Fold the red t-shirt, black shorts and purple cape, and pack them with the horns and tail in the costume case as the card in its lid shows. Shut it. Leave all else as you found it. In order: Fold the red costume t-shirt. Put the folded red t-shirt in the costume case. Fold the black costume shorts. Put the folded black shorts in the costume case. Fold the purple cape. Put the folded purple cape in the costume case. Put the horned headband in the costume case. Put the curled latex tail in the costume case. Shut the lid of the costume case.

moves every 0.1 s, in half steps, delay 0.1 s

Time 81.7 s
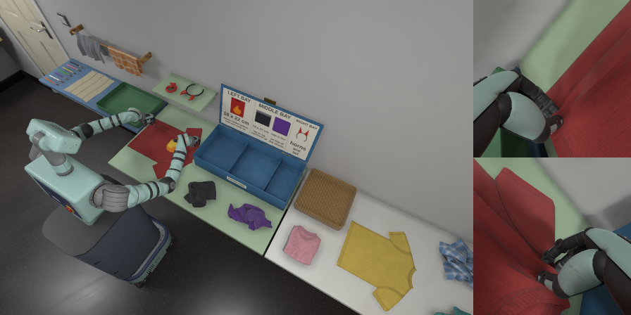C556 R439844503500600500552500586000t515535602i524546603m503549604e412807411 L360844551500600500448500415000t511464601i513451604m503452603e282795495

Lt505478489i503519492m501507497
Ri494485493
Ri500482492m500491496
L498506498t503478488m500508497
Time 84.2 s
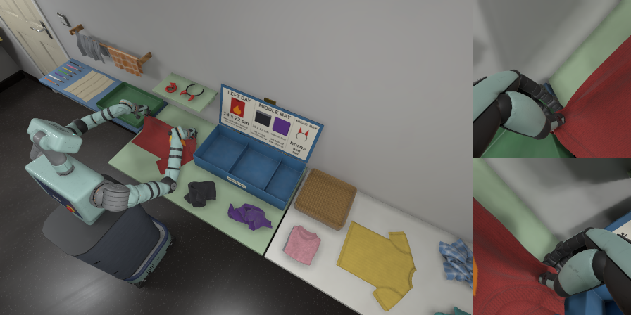C556 R437816500506599509551489585000t513535603i520546604m504548605e413807410 L357816548505599509449511415000t513463602i518451605m502454603e274789499

R495436490511500493500 L495438490511500493500
R495436490513500493500 L493438491513500493500e485482509
R495442492513500493500 L495444492513500493500
R494456494508500495500 L497454492510500495500
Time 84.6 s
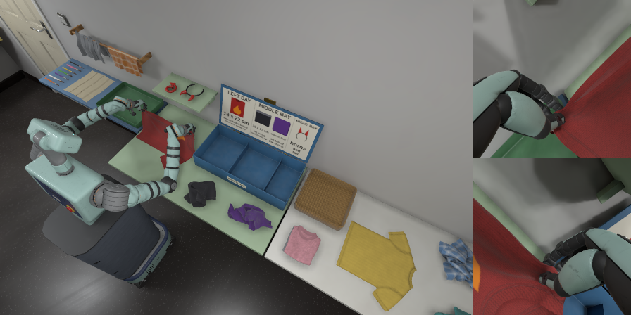C556 R436804499510598517551480584000t512535603i520546604m502547605e413806411 L357804547510598516450519416000t513463602i518451605m502454603e271786500

R496470494506500496500e508492499 L496468494506500496500
R498484496 L498484496
hold
hold
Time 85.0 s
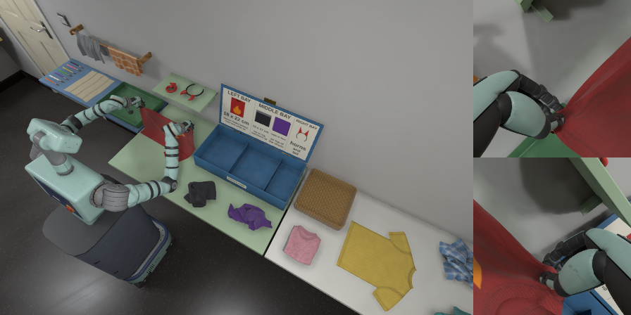C556 R436797498513597522550475583000t512536603i520546604m502547605e414805411 L356797546513597521450525417000t513463602i518451605m502454604e270784501

hold
hold
L498496498
hold
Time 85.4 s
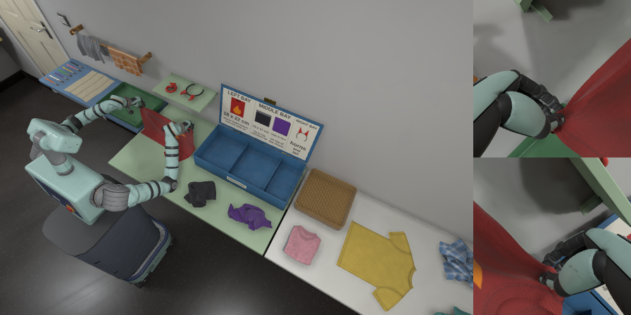C556 R436797498513597521550475583000t512536603i520546604m502547605e414805411 L356797546512597521450525417000t513463602i518451605m502454604e270784501

hold
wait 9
R498486496 L498486498502502498500
R498474496502500498500 L498474498
R498462498504500496500 L498460496504500498500
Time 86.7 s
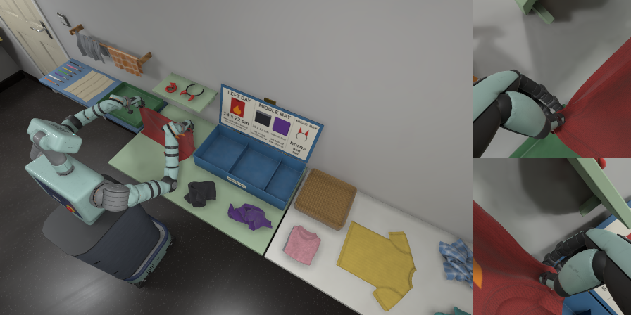C556 R435795498513597522550474583000t512536603i520546604m502547605e414805411 L356795546514597522450526417000t513463602i518451605m502454604e270783501

R500452498506500496500 L498452496506500496500
R500446496506500496500 L498448498506500496500
R498446496504500496500 L500446498504500496500
R496448498504500496500 L500446496504500496500
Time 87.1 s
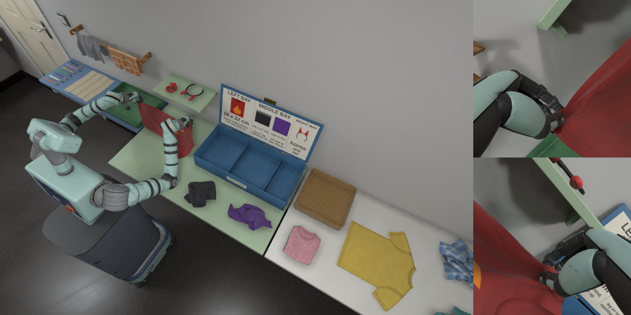C556 R436785498516595526549470582000t512536603i520546604m502547605e415802414 L356785546515595526451530418000t513463602i518451605m502454604e270781502

R498450498506500496500 L498448496506500496500
R498458498 L498458498
R498468496502500498500 L498468498504500498500
L498482498
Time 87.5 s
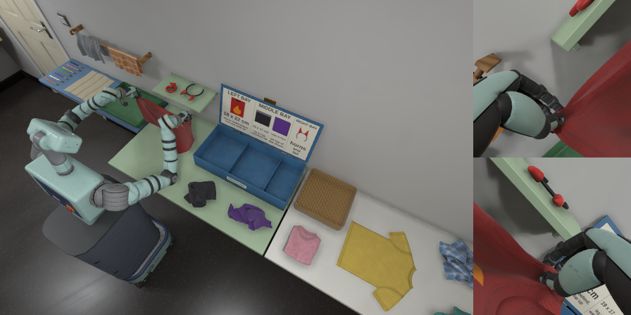C556 R435775498518594529549466581000t512536603i520546604m502547605e415797418 L356775546518594529451534420000t513462602i518451605m502454604e271776504

R500494498
R500496498
hold
hold
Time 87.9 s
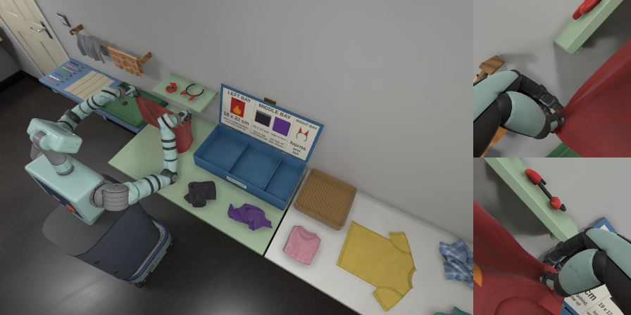C556 R435775498518594529549466581000t512536603i520546604m502547605e415797418 L356775546518594530451534420000t513462602i518451605m502454604e271776504

hold
hold
hold
R498496498
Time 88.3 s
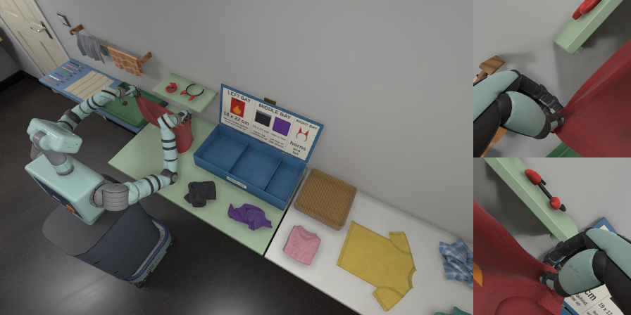C556 R435775498518594529548466581000t512536603i520546604m502547605e415797418 L356775546518594530451534420000t513462602i518451605m502454604e271776504

R498484496502500500500e494490502 L498484496e502492496
R498466496e484474503 L498466496e505478492
R498452494e478458504 L496450494e507466488
R496444494e475452506 L496444494e509462487
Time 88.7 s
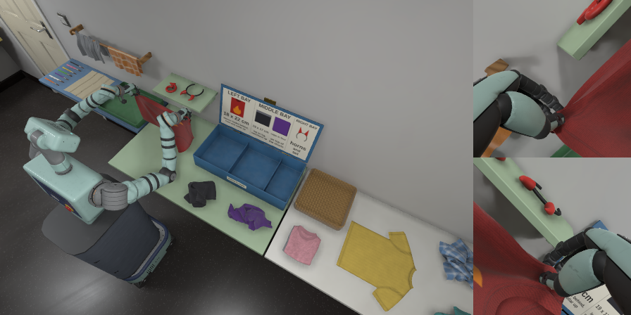C556 R435770498518594530548465580000t512536603i520546604m502547605e414794419 L356770546518594530451535420000t513462602i518451605m502454604e272773503

R498450496e478452504 L498450496e509462487
R500458498e482456499 L500458498e507464486
R502460500e482456499 L502460500e507466486
R502462500e482456499 L502462500e507468486
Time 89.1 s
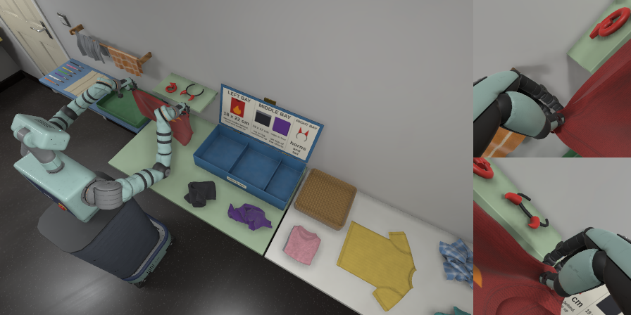C556 R435759498518594530548465580000t512536603i520546604m502547605e408784420 L356759546518594530451535420000t513462602i518451605m502454604e273764500

R500466498e480460499 L500466498e507470486
R498474498e478466496 L498474498e505476484
R498488498e480482500 Le507492488
R500498498 L500498498
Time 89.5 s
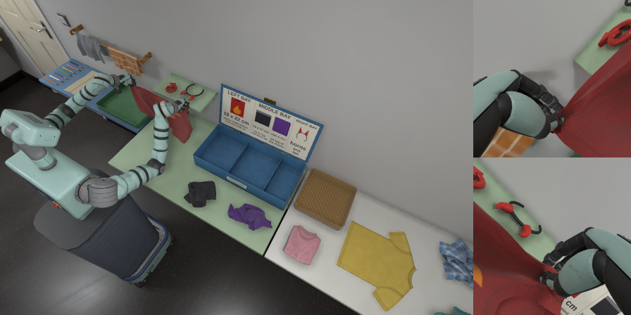C556 R435753498518594530548465580000t512536603i520546604m502547605e403775419 L356753546518594530451535420000t513462602i518451605m502454604e274757497

hold
hold
hold
R498494494500500500500
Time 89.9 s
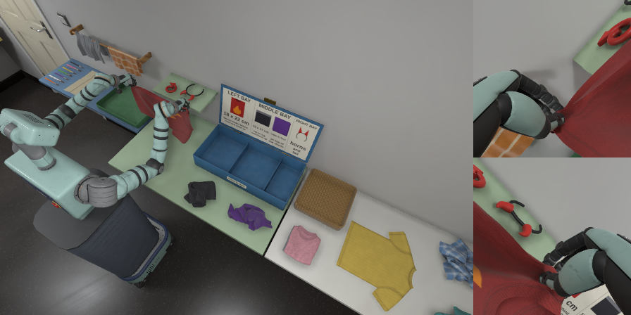C556 R435754499518594529549466580000t512536603i520546604m502547605e402775419 L356754546518594529451534420000t513462602i518451605m502454604e275758497

hold
hold
hold
hold
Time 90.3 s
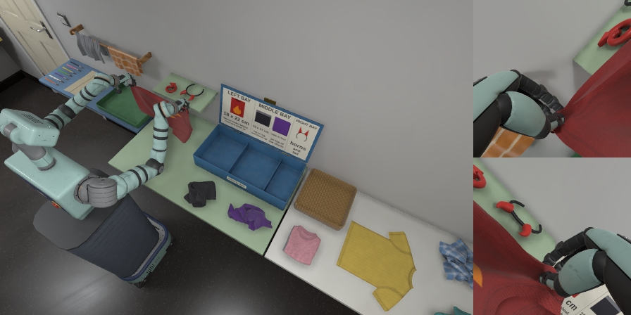C556 R435754498518594529549466580000t512536603i520546604m502547605e402775419 L356754546518594530451535420000t513462602i518451605m502454604e275758497

hold
hold
hold
hold
hold
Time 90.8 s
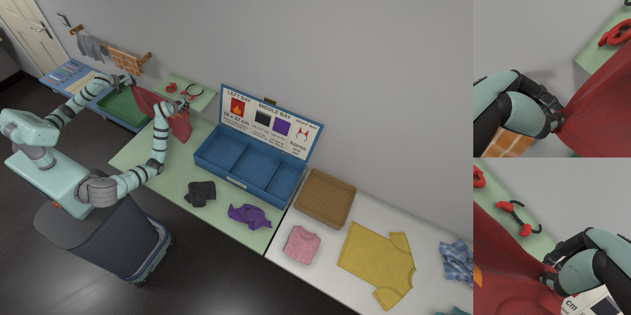C556 R435754498518594529549466580000t512536603i520546604m502547605e402775419 L356754546518594530451534420000t513462602i518451605m502454604e275758497

hold
R500496498
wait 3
R504496504 L506498506
R511498515e520484498 L511498515
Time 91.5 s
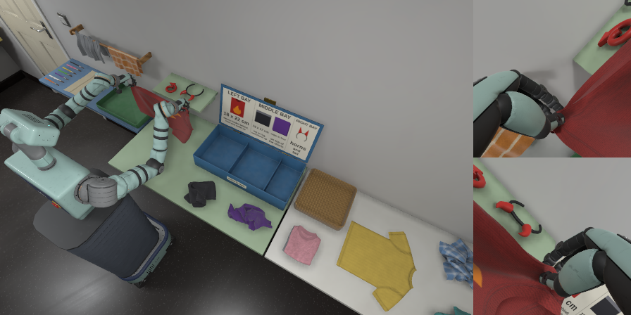C556 R435754498518594529549466580000t512536603i520546604m502547605e402775420 L356754546518594530451535420000t513462602i518451605m502454604e275758497

R514500521e533478494 L514502521
R516504521e535480493 L516506521
R513508513e523490494 L511508513500500500500
R506510502e510500495 L504510504
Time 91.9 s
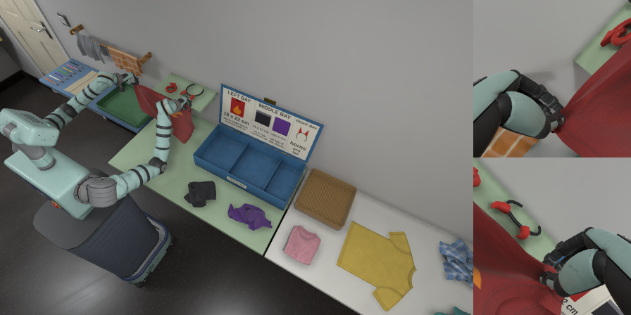C556 R438755503518594529549466580000t512536603i520546604m502547605e408771419 L359755551518594529451534420000t513462602i518451605m502454604e278756497

R496518496 L496516496
R493524489 L491524489
R489520481e503520480 L487522481
R486516475e504520478 L486516475
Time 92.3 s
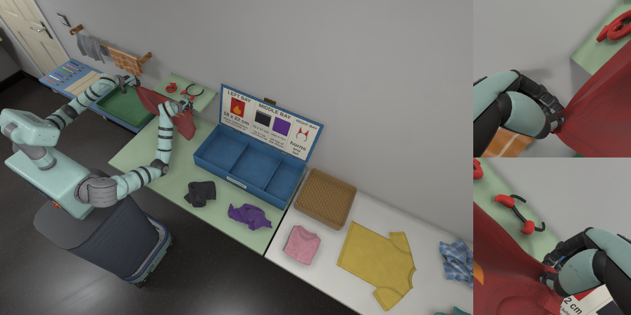C556 R438759503518594529549466580000t512536603i520546604m502547605e408774416 L359759551518594529451534420000t513462602i518451605m502454604e277759496

R480512466e496526480 L480512466
R477512460 L477512460
R475514458 L475514460
R477518460e498528474 L477516462
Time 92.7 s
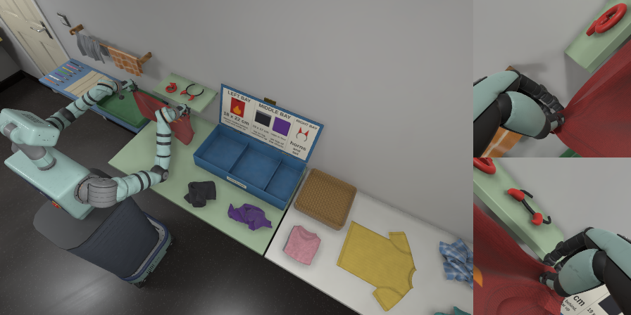C556 R435763497518594530549465580000t512536603i520546604m502547605e407780411 L355763544518594530451535420000t513462602i518451605m502454604e272764495

R477522462e502528468 L477522462
R479528462e503528464 L479528462
R479532462e499530462 L479532462
R479536462 L477534460
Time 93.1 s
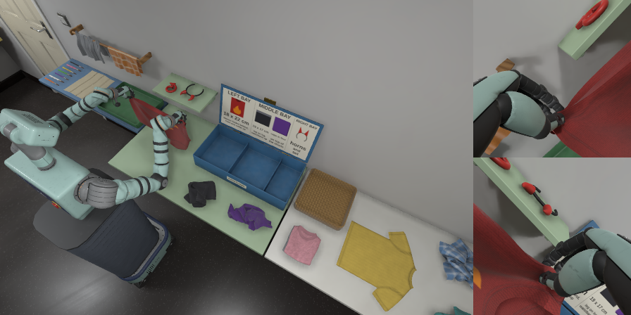C556 R429770487518594530549465580000t512536603i520546604m502547605e406789402 L350770535518594530451535420000t513462602i518451605m502454604e264771491

R477540460 L477538460
R477542460 L477544462
R477548462 L477548462
R479550462 L477550462
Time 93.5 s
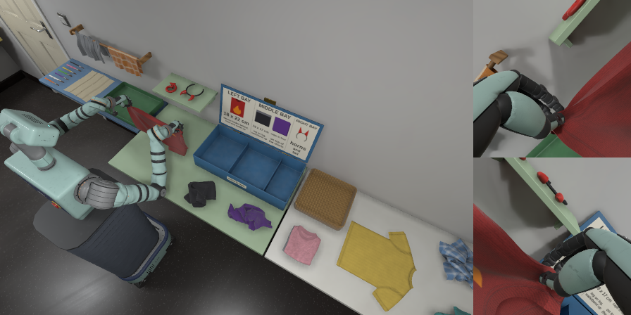C556 R424778480518594530549465580000t512536603i520546604m502547605e404795394 L345778528518594530451535420000t513462602i518451605m502454604e259777487

R482542469 L482542469
R488528477 L488528479
R493514487 L493514487
hold
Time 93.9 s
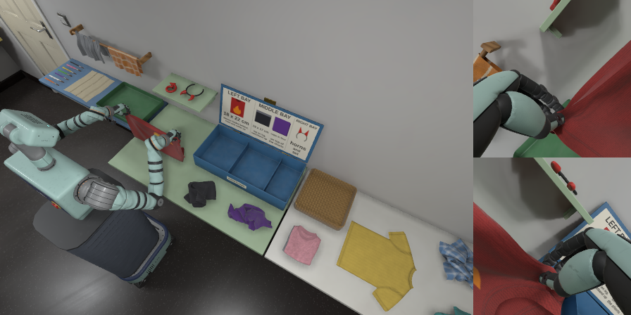C556 R421788473518594530549465580000t512536603i520546604m502547605e400801385 L341788521518594529451534420000t513462602i518451605m502454604e253782482

hold
hold
hold
hold
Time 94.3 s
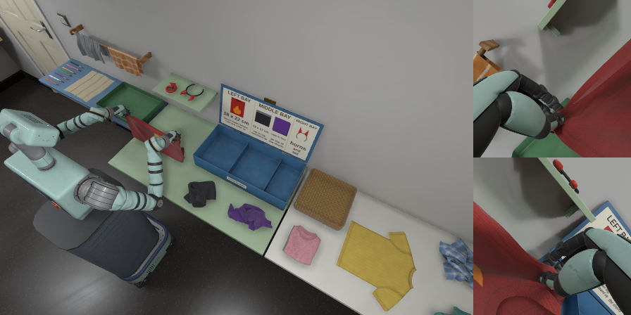C556 R420789473518594529549466580000t512536603i520546604m502547605e400802384 L341789521518594529451534420000t513462602i518451605m502454604e253783481

hold
hold
hold
hold
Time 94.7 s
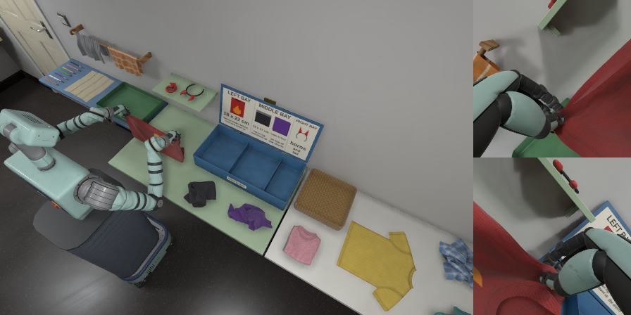C556 R420789473518594529549466580000t512536603i520546604m502547605e400802384 L341789521518594529451534420000t513462602i518451605m502454604e253783481

hold
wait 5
R495506490 L495506492
R489514481 L489514481
R484524473 L482524471
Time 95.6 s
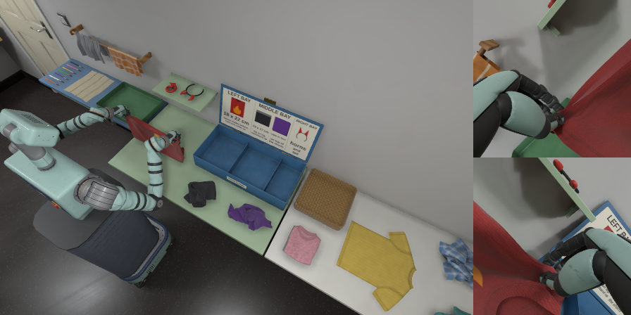C556 R420789473518594529549466580000t512536603i520546604m502547605e400802383 L341789521518594529451534420000t513462602i518451605m502454604e252783481

R479530464 L479530464
R477534462e490514451 L477534462
R479536462 L477536462
R479536462 L479536464
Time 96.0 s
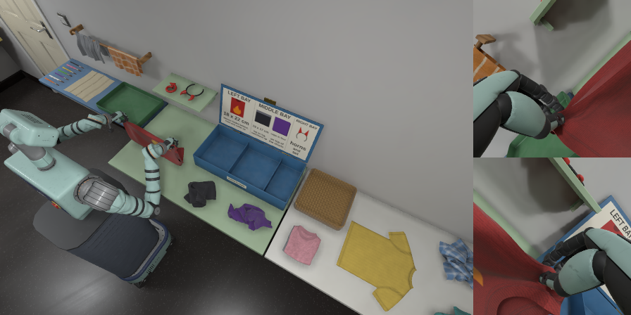C556 R416796466518594530549466580000t512536603i520546604m502547605e397806373 L336796514518594529451534420000t513462602i518451605m502454604e247787475

R479536464 L479536464e472510474
R479536464 L479536462
R479536462 L479536462
R479536462 L477536464
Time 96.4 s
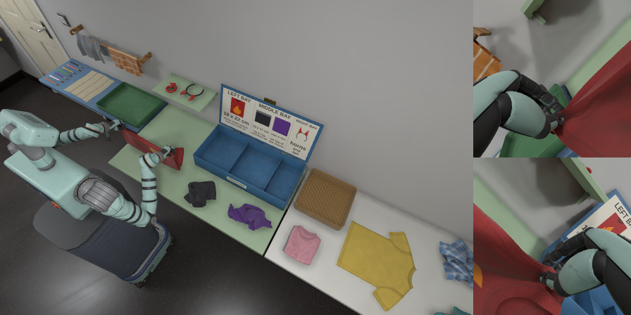C556 R411805458518594529549466580000t512536603i520546604m502547605e393808362 L332805506518594529451534420000t513462602i518451605m502454604e240790469

R479536464 L479536464
R479536464 L479536464
R479538464 L479536464
R479538464e490492449 L479536464e474502472
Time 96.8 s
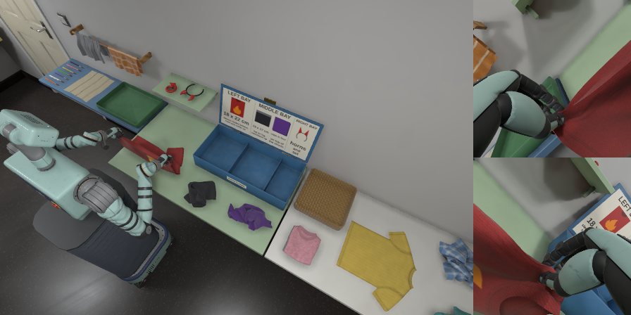C556 R406815449518594530549466580000t512536603i520546604m502547605e388808347 L326815497518594529451534420000t513462602i518451605m502454604e233793459

R479536462 L479536462e474500472
R479536462 L479536462e474500470
R479536464 L479536464
R479536464 L479536464
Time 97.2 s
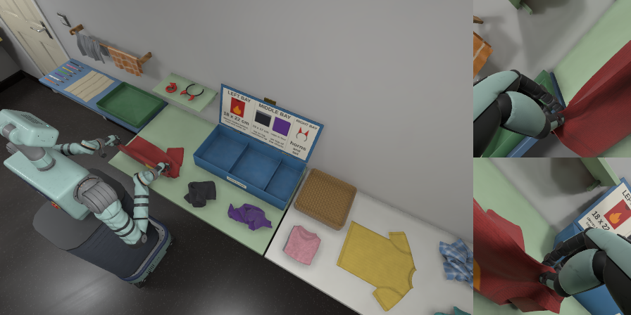C556 R402822442518594529549466580000t512536603i520546604m502547605e386806338 L322822490518594529451534420000t513462602i518451605m502454604e229793454

R479536464498500500500 L477536464
R479536464 L479536464
R481536462 L479536464
R479538462 L479536464e482498475
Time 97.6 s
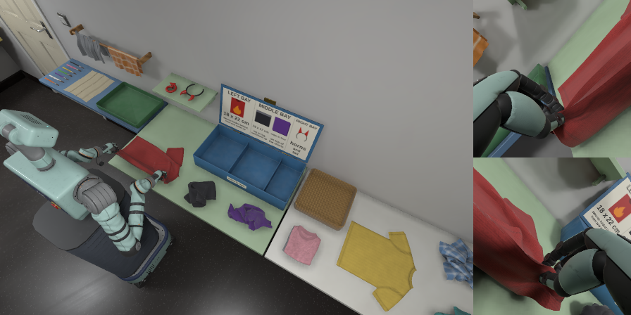C556 R397831434518594529549466581000t512536603i520546604m502547605e381804329 L318831482518594529451534420000t513462602i518451605m502454604e224793446

R478536466 L478536466e484496479
R484528473 L484528473
R489518481 L489518481
R495510490 L495510490
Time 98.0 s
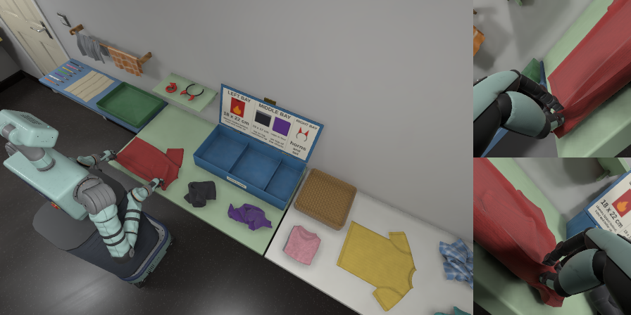C556 R392839427518594529549466581000t512536603i520546604m502547605e376801322 L313839475518594530451534420000t513462602i518451605m502454604e220793441

hold
hold
hold
hold
hold
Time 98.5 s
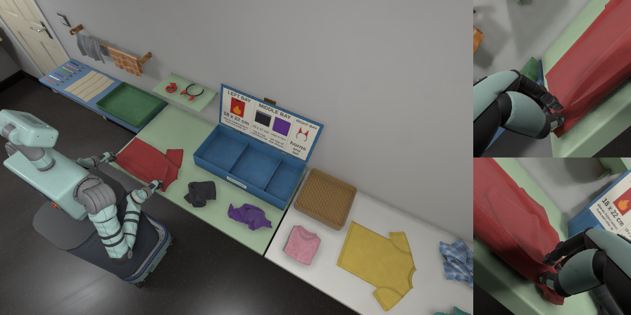C556 R392840426518594529549466581000t512536603i520546604m502547605e375801321 L313840474518594529451534420000t513462602i518451605m502454604e220793440

R502496500 L500498502
hold
R502498502
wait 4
R498498496502500500500 L500498498502500498500
